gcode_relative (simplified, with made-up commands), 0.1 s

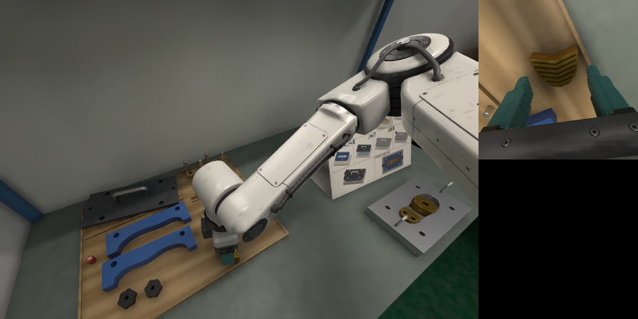R 706 53 58, 0 0 -100, -92 40 0, 69. Base. Head -35 42. Camera 511 147 541, 61 -42 -67, -57 -82 0

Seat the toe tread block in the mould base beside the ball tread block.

G91 G1 X-0.2 Y-0.5 Z-5.4
